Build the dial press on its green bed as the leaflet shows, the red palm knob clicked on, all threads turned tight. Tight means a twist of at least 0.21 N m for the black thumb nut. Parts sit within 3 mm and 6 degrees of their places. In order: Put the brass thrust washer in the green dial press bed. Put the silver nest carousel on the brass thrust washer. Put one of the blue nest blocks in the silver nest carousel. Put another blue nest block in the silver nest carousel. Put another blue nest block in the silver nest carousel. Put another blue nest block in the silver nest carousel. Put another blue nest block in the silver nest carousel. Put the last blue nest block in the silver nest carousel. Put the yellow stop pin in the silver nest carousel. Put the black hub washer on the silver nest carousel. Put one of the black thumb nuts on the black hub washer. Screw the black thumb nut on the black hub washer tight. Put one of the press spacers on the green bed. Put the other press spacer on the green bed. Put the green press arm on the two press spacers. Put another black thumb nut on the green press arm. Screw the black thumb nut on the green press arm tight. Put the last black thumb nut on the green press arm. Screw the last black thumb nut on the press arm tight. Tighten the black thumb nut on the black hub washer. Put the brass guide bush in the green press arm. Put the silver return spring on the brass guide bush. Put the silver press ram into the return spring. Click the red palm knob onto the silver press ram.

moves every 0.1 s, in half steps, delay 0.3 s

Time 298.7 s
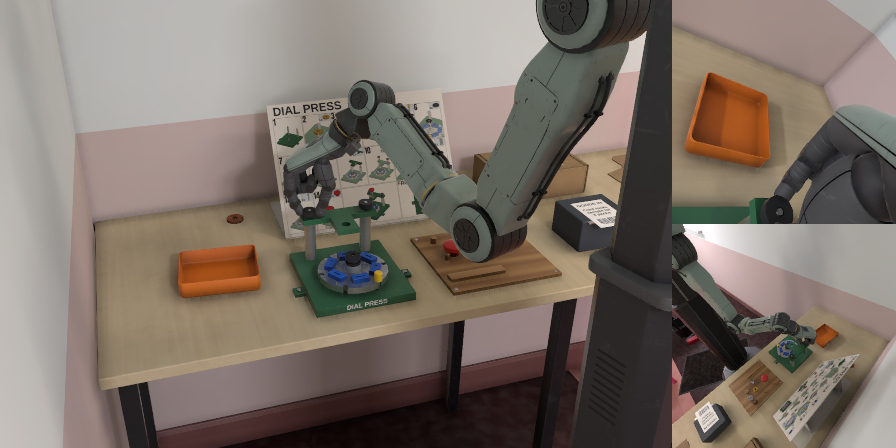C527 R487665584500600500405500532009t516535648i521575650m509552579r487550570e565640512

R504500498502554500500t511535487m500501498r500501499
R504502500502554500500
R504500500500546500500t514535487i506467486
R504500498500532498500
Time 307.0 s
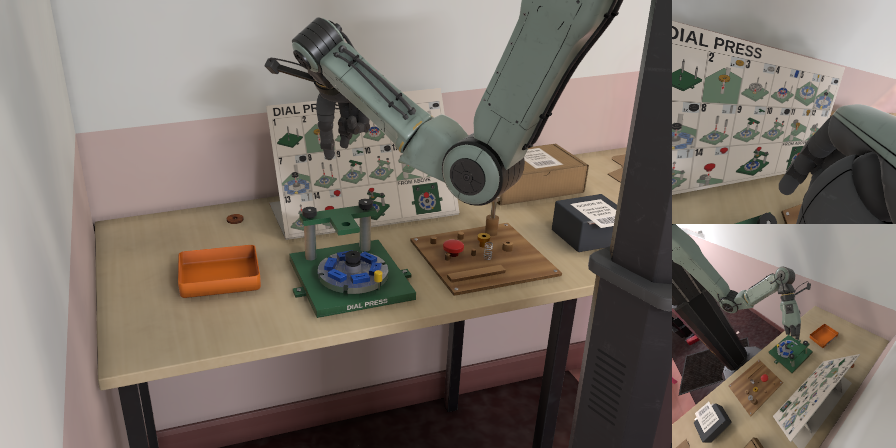C527 R502632585494600503548500588023t519527648i520586650m508552590r487548580e559609502

R523586450502522500500
R505584440502520502500
R490576437502518502500
R483564440500518500500
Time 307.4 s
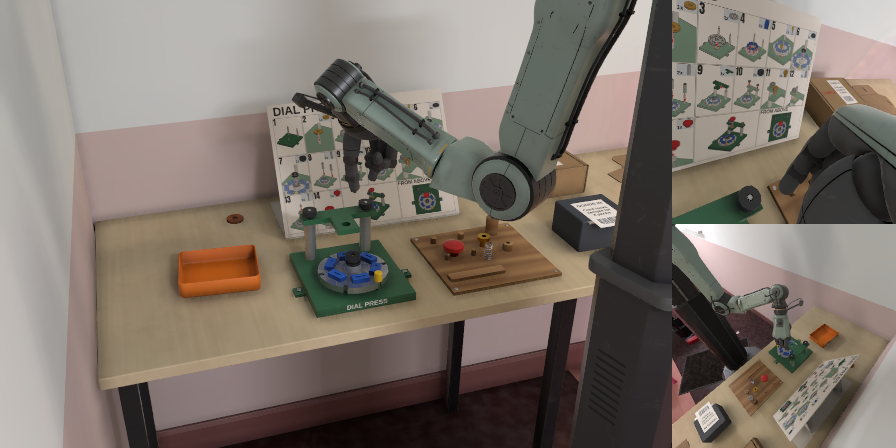C527 R515648583494600505562500579023t519527648i520586650m508552590r487548580e569612496

R478550452500514500500
R477538462500510502500
R482526472498508502500
R488518481498506502500
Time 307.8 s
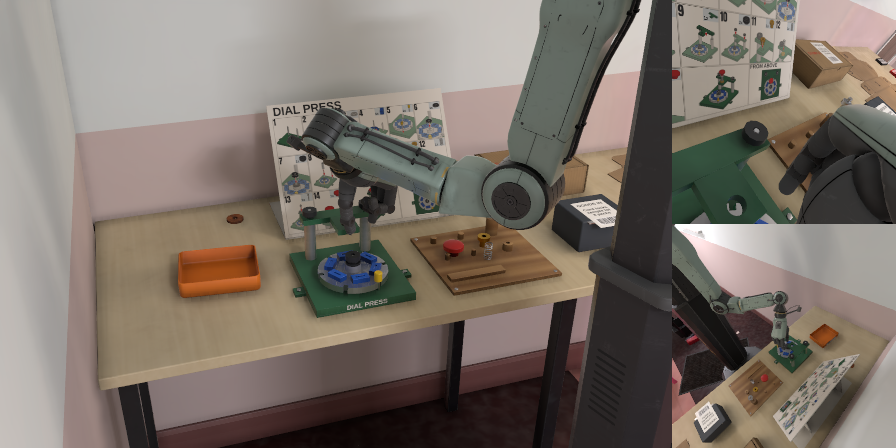C527 R513667569494600508574499567023t519527648i520586650m508552590r487548580e572613491

hold
R501502494500500500500
hold
hold
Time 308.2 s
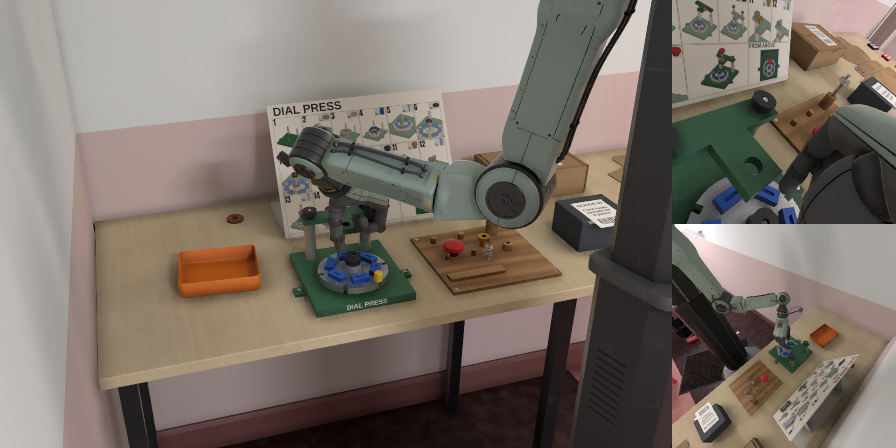C527 R509672564493599508578500563023t519527648i520586650m508552590r487548580e569613491

R502510498
R502522500
R502528500
R500528498
